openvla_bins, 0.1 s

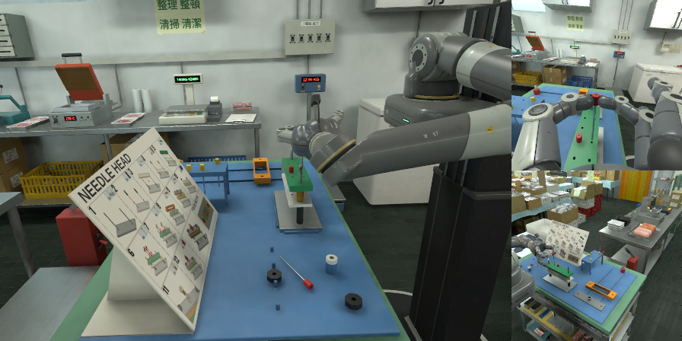R 125 -108 848, -9 -32 94, 99 -9 7, 6, tips 0 -17 157, 30 96 176, 0 12 160, -30 94 176. Base. Camera 458, -3 -94 -35

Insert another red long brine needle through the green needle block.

128 129 129 128 128 128 0 128 128 128 128 128 128 128 128 128 128 128 128 128 128 128
